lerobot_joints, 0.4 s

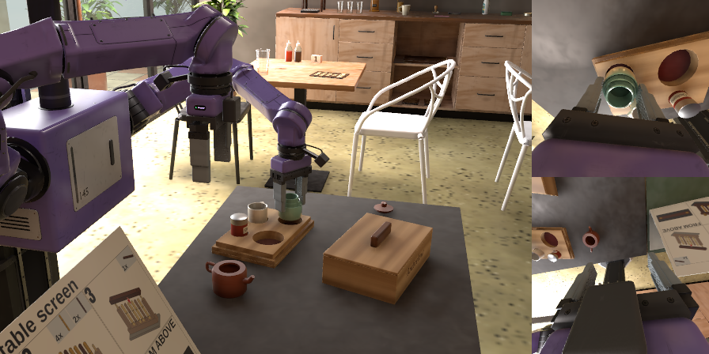R joints 155 33 51 98 -4 -111 82, 441 -160 327, 0 0 -100, 0 -100 0, 94. L joints 127 58 47 109 79 89 -19, 482 286 77, 0 0 -100, -56 -83 0, 58. Torso joints 667. Base. Camera 755 -1037 657, -23 91 -36, 97 25 1
{"right_j1.pos": 155.3, "right_j2.pos": 33.3, "right_j3.pos": 50.8, "right_j4.pos": 97.7, "right_j5.pos": -3.6, "right_j6.pos": -111.1, "right_j7.pos": 81.9, "right_grip.pos": 100, "left_j1.pos": 126.6, "left_j2.pos": 57.7, "left_j3.pos": 47.0, "left_j4.pos": 108.7, "left_j5.pos": 78.6, "left_j6.pos": 88.7, "left_j7.pos": -18.6, "left_grip.pos": 62, "t1.pos": 667.3, "forward.pos": 0.0, "left.pos": 0.0, "turn_left.pos": 0.0}

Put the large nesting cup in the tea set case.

{"right_j1.pos": 155.4, "right_j2.pos": 33.3, "right_j3.pos": 50.8, "right_j4.pos": 97.8, "right_j5.pos": -3.6, "right_j6.pos": -111.1, "right_j7.pos": 81.9, "right_grip.pos": 100, "left_j1.pos": 126.3, "left_j2.pos": 57.8, "left_j3.pos": 47.1, "left_j4.pos": 108.7, "left_j5.pos": 78.5, "left_j6.pos": 88.3, "left_j7.pos": -18.3, "left_grip.pos": 53, "t1.pos": 667.4, "forward.pos": 0.0, "left.pos": 0.0, "turn_left.pos": 0.0}
